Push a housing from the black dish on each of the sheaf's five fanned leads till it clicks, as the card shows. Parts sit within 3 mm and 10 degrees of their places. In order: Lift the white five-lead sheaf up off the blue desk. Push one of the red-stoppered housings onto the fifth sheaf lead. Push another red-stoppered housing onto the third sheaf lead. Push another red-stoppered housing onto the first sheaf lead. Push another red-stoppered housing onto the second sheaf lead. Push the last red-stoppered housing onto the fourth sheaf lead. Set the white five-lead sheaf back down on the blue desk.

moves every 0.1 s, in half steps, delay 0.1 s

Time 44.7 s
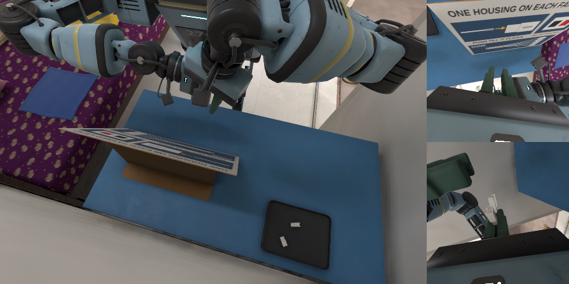C564 R519604335595520475481598505001e392589369 L504600316483598504418483554016e584572325

L572510403503466492500
L573514404503466492500
L574522407503466492500
L573530409501464491500
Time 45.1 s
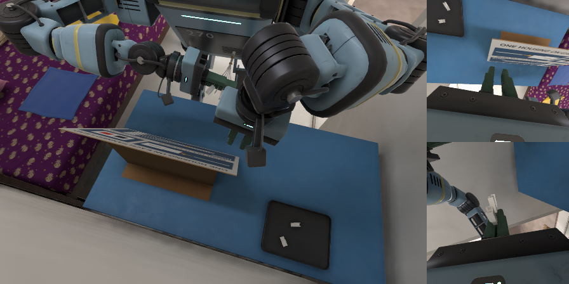C564 R519604335595520475481598505001e392589369 L518602298487599504407487534016e590573326

L575536410501466491500
L573542413500466493500e507510500
L569550416498466492500
L567558419498468492500
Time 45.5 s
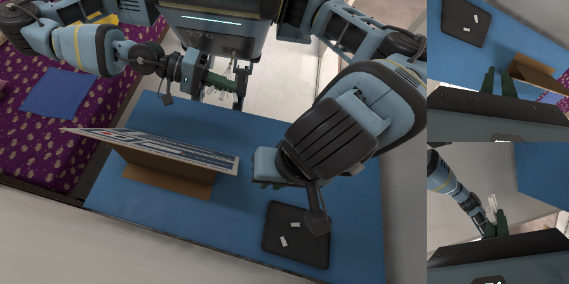C564 R519604335595520475481598505001e392589369 L536611275493600502400493505016e592577326

L564570424499472494500
L558580430497474493500
L552590436497476493500
L543598446498482496500
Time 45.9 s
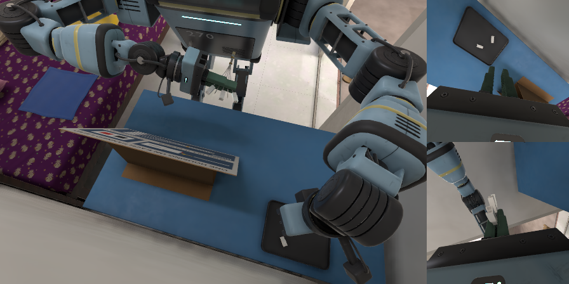C564 R519604335595520475481598505001e392589369 L550627259498600501401498484016e590583324

L535606456498486496500e481546493
L526612466498490496500e480544495
L514610478498494499500
L508598486
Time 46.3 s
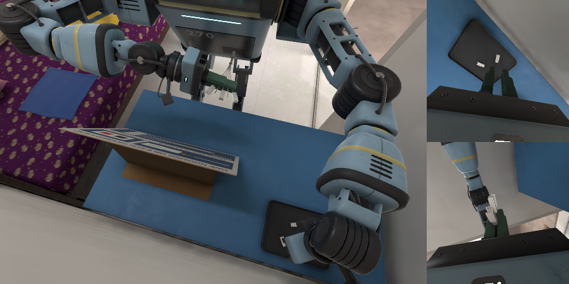C564 R519604335595520475481598505001e392589369 L557650251500600501404500474016e585593322

L503572492
L499542497
L497516501
hold
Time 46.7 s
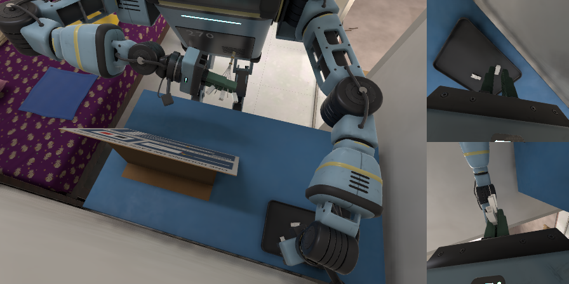C564 R519604335595520475481598505001e392589369 L558664249500600500404500473016e582602322

hold
hold
L498512499
L498526496
L497536498
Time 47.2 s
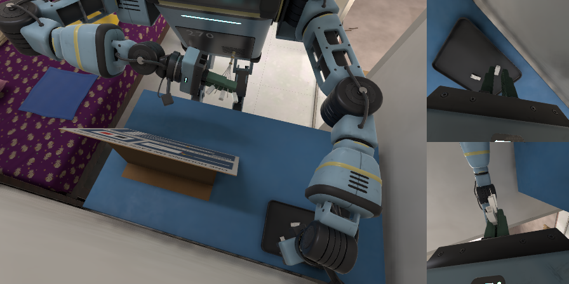C564 R519604335595520475481598505001e392589369 L558665249500600500404500473016e582602322

L498536499
L500528500
L500518500
hold
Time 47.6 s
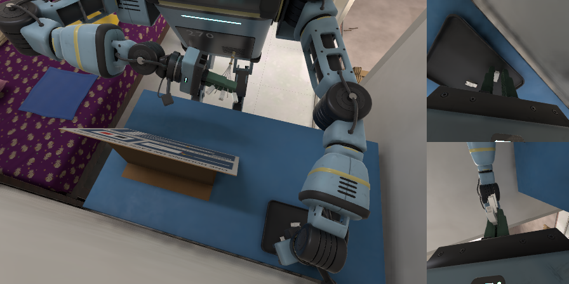C564 R519604335595520475481598505001e392589369 L557672249500600500404500473016e579606322

L500502500
L500500500500500500484
hold
hold
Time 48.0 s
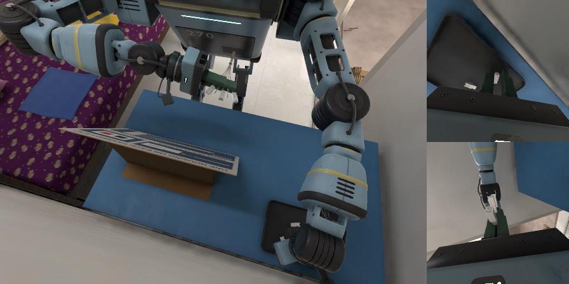C564 R519604335595520475481598505001e392589369 L557673249500600500404500473011e579607322

hold
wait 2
L500476500
L499448502
L496416507
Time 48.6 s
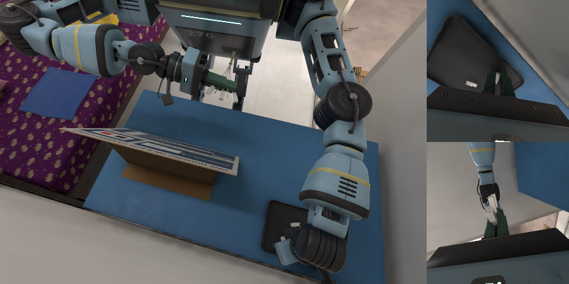C564 R519604335595520475481598505001e392589369 L557669249500600500404500473010e579606322

L489394514e528442501
L482380522500504500500e527432502
L474380531501508503500
L465386542502512504500
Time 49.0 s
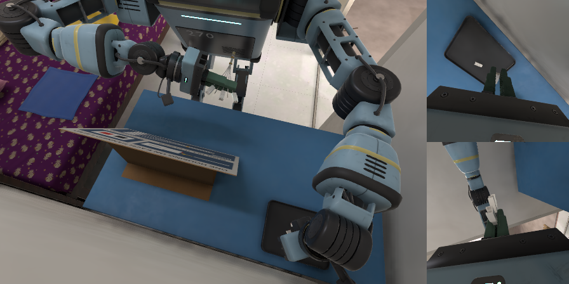C564 R519604335595520475481598505001e392589369 L554646252500600499403500475010e586594322

L458392549502516504500
L447402559503520507500
L439410568502524508500e514458511
L434422577502528508500
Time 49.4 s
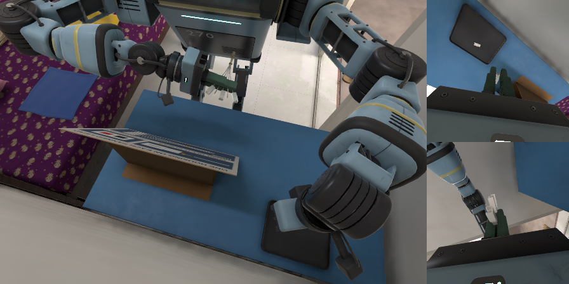C564 R519604335595520475481598505001e392589369 L546625262496600500401496486010e590584324

L427432584502530508500
L424444589502532508500
L421454593501534510500
L419464596500534512500e490482501
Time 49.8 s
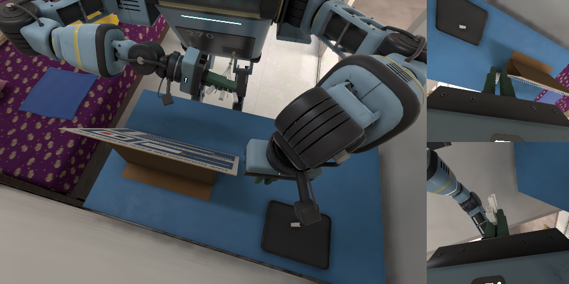C564 R519604335595520475481598505001e392589369 L528608283490600502401490512010e592577326

L417472599501532510500e486486500
L420482603501530510500e480490497
L421490604499528509500
L437494595500522507500
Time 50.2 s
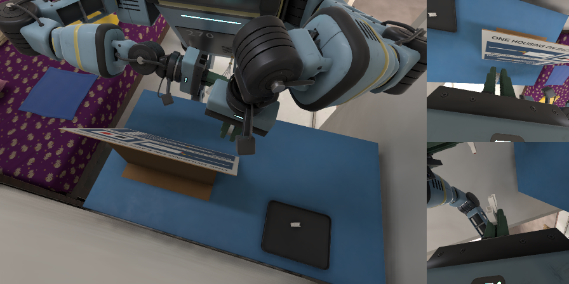C564 R519604335595520475481598505001e392589369 L511602305484599504408484535010e589574326

L452500581501514506500
L474504557
L490506536
hold
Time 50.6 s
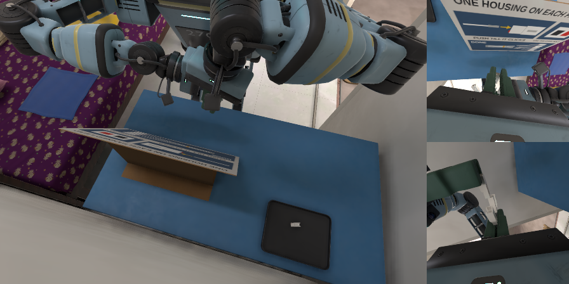C564 R519604335595520475481598505001e392589369 L503602321481598505411481543010e585573325

hold
L500500500
hold
hold
L501500503
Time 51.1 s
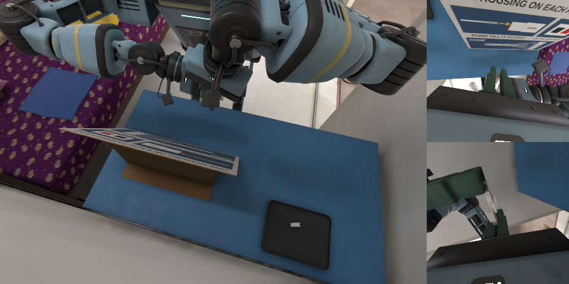C564 R519604335595520475481598505001e392589369 L503602322481598505411481542010e585573325

L503500507500498500500
L505500508
L505500510
L505500510
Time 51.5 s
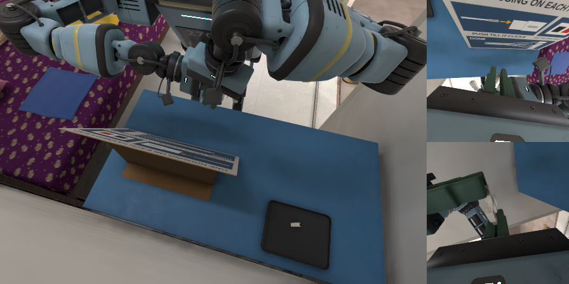C564 R519604335595520475481598505001e392589369 L504602323481598505411481542010e586573325

L505500510
hold
hold
hold
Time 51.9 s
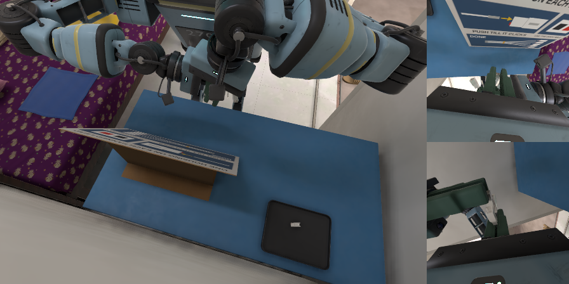C564 R519604336595520475481598505001e392589369 L505602325481598505411481542010e587573326

L501500506
L504500509
hold
L502500504
Le502490504
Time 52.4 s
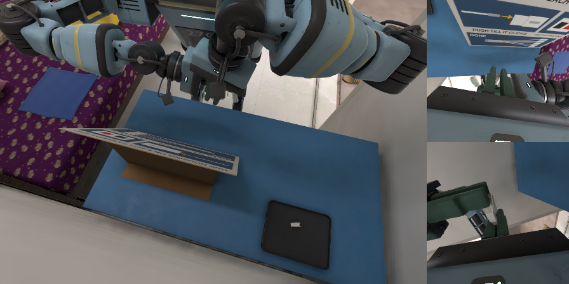C564 R519604336595520475481598505001e392589369 L505602326481598504411481542010e588573326

hold
hold
hold
L500502500500500500510
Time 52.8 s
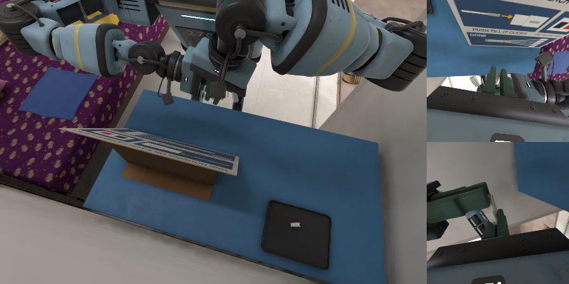C564 R519604336595520475481598505001e392589369 L505602326481598505411481542010e588572326

L500502500500500500505
hold
hold
L500500500
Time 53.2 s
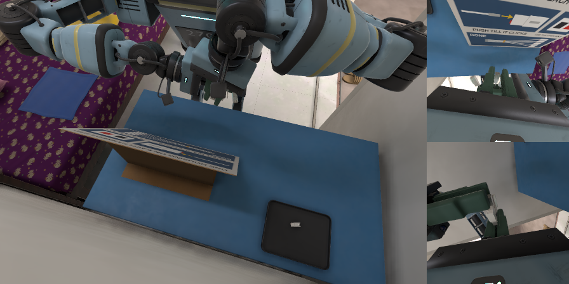C564 R519604335595520475481598505001e392589369 L505602326481598504411481541015e588572326

L498500496
L495500492
L496500491
L496500491
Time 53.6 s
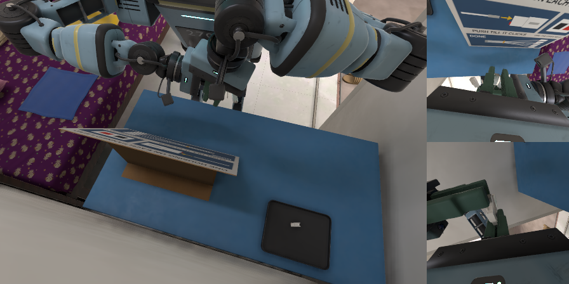C564 R519604335595520475481598505001e392589369 L505602325481598505411481542015e588572326

hold
hold
L500500500500500500485
hold
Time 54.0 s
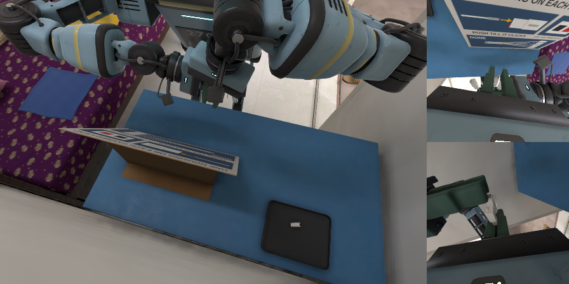C564 R519604335595520475481598505001e392589369 L504602324481598505411481542015e587572326

hold
hold
hold
L502500504
L505500508
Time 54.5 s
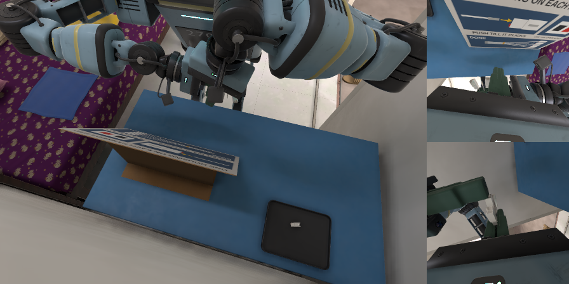C564 R519604335595520475481598505001e392589369 L504602324481598505411481541000e587572326

L504500509
R499500497 L504500512
L506500513
L506500513
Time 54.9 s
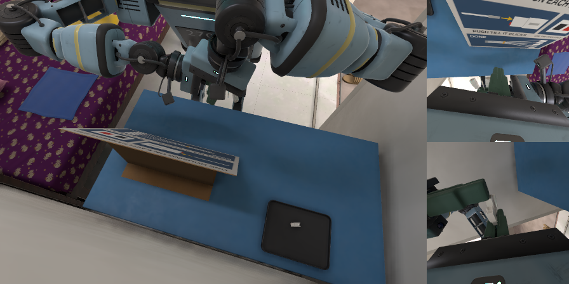C564 R519604336595519475481598505001e392589369 L505602325481598504411481541000e588572326

L503502511
hold
hold
L497500493
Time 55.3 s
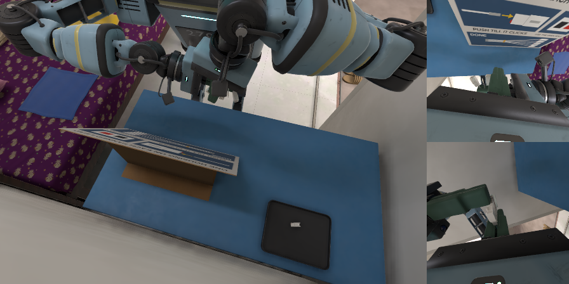C564 R519604336595519475481598505001e392589369 L505602326481598504411481541000e589572326

L495500481
L506504464504492498500
L525512452505480496510
L550522439506460494508
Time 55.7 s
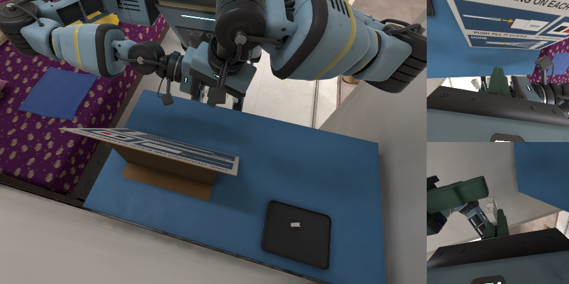C564 R519604335595520475481598505001e392589369 L505603322482598505410481539000e588573326

L568532429507444493503
L576540427507434493500
L576546430508432491504e548516513
L578546431508432491500e539510513
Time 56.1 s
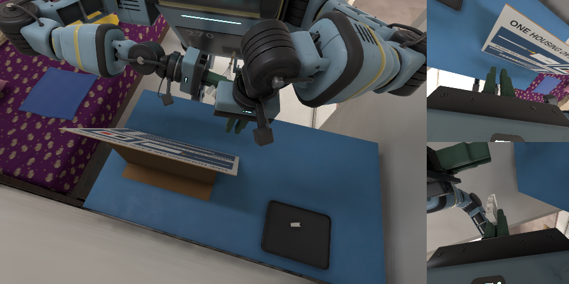C564 R519604335595520475481598505001e392589369 L519610307485599504401485501011e597577327

L577546432505432491500
L578550435504430490500
L577554437504432490503
L575556436503432492500
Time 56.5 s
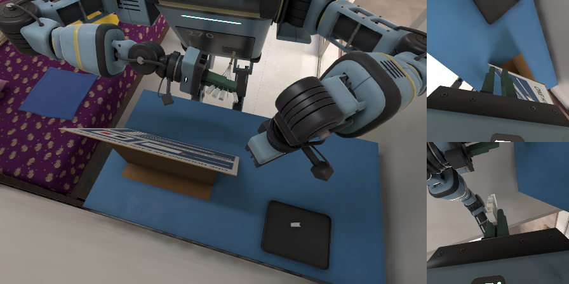C564 R519604335595520475481598505001e392589369 L536620292490599503414493450015e605581330

L574558438501434494500
L573564439501434494500e514522504
L572568441500436493500e511520505
L571574443500440493500e506526501
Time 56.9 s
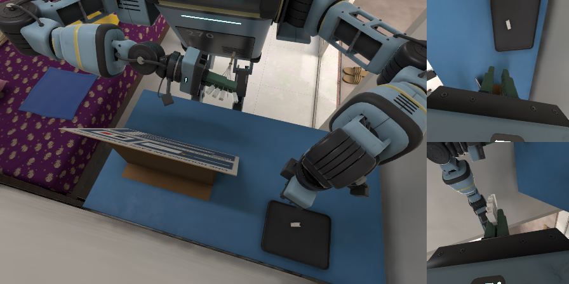C564 R519604335595520475481598505001e392589369 L552634278495600502450499413018e609586331

L566580447499444494500e501530498
L557590453499454494500
L545592462498466496500
L525578478498482499500
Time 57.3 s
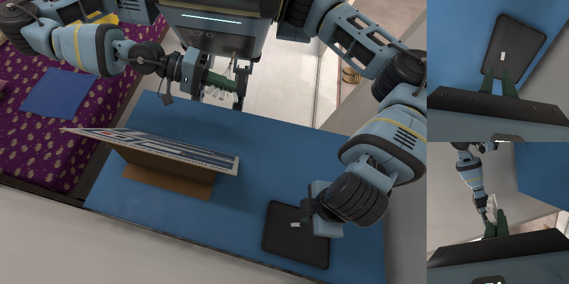C564 R519604335595520475481598505001e392589369 L567652267499600501490501400018e609593330

L511556490498494499500
L502528497
hold
hold
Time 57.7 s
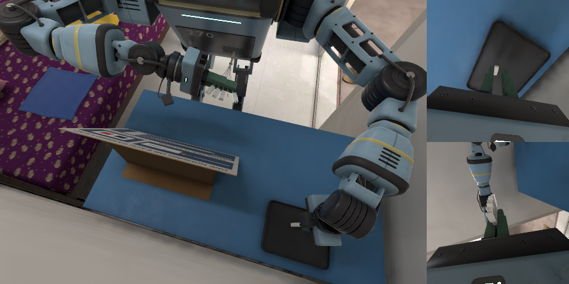C564 R519604335595520475481598505001e392589369 L570664263500600500499500400018e608599329

hold
hold
L501512503
L502524504500498500500
L503532502
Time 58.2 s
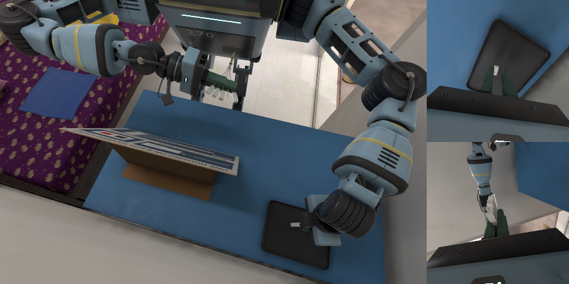C564 R519604335595520475481598505001e392589369 L570665264500600500499500400018e608599330

L502532501
L500526500e497504498
L498518499
hold
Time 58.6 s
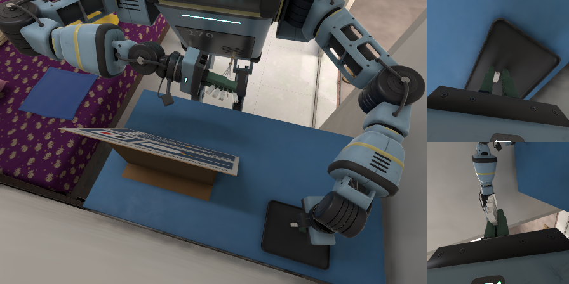C564 R519604335595520475481598505001e392589369 L571672264500600500500500400018e608602329

hold
L500500500500500500482
hold
hold
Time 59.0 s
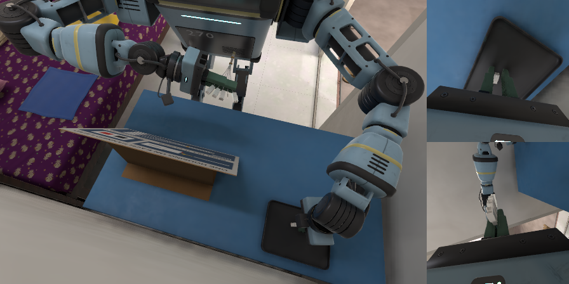C564 R519604335595520475481598505001e392589369 L571673264500600500500500400011e607602329

hold
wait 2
L499478502
L495450504500502500500
L484420514499508502500
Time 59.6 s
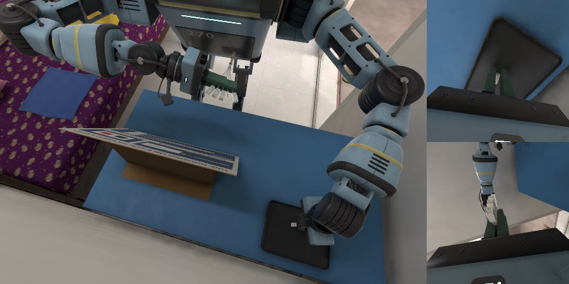C564 R519604335595520475481598505001e392589369 L571671264500600500500500400010e608601329

L474400524501516503500
L460392534502532504500e509450505
L448398543502546504500
L439406549501554506500
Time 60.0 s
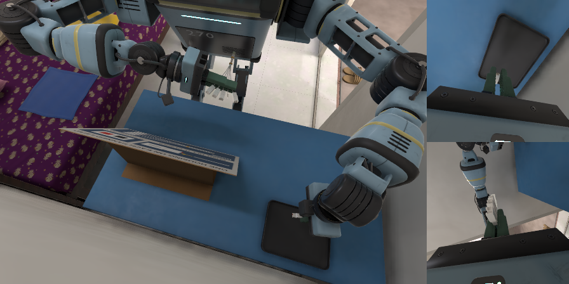C564 R519604335595520475481598505001e392589369 L565651269498600500486499401010e611592331

L434416553500560507500
L431422558499566509500
L427428561499570509500
L426434562499570509500e485470498
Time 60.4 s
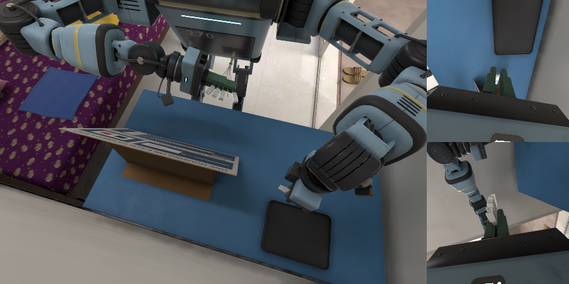C564 R519604335595520475481598505001e392589369 L551631281493600501443496418010e611586332

L425438564496570510500
L425442569494570510500
L424446570494568510500
L421448574494566510500
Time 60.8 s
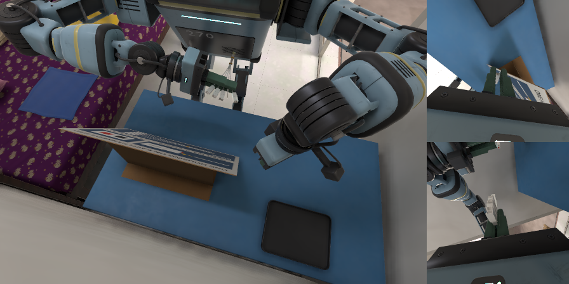C564 R519604335595520475481598505001e392589369 L535617295487599502410489459010e606580331

L422452576495560509500
L434462572496544507500e465474492
L448474564497528505500
L469486547
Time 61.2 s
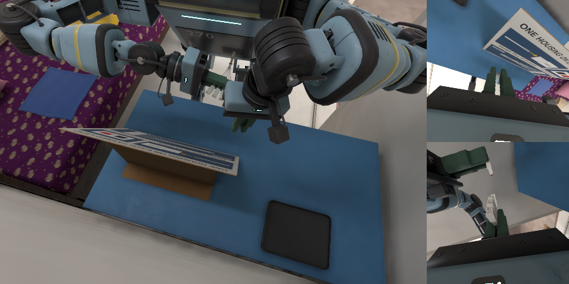C564 R519604335595520475481598505001e392589369 L518607311482598504402482502010e599575328

L487494529
L496498514500500500500
hold
hold
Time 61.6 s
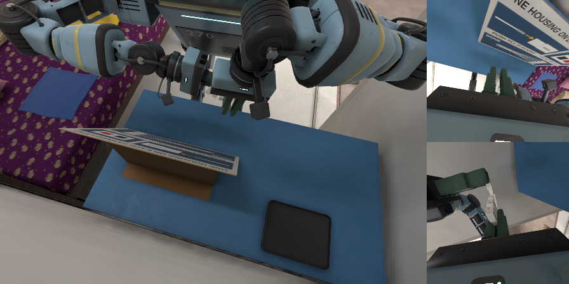C564 R519604335595520475481598505001e392589369 L514605319481598504402481507010e596573328

hold
L501500503500496500500
L502500508503494499500
L503500511
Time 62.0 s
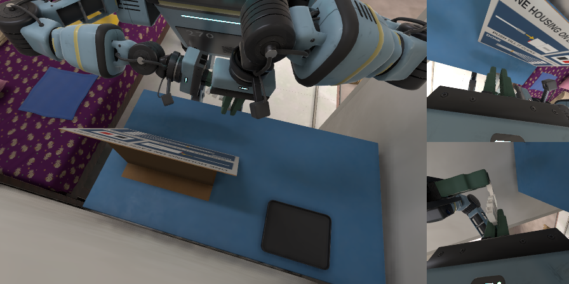C564 R519604335595520475481598505001e392589369 L514605320481598504402481505010e596573328

L501500510500498500500
L500500512
L500500512
L500500507
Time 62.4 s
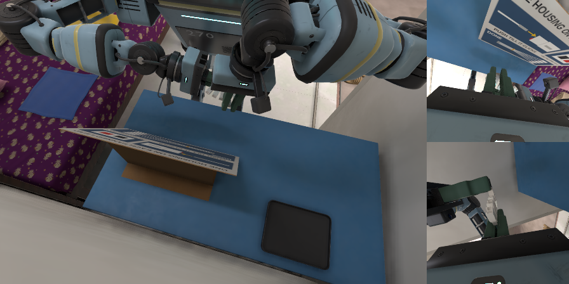C564 R519604335595520475481598505001e392589369 L514605322481598504402481504010e597573328

hold
hold
L500500507
L501500510
hold
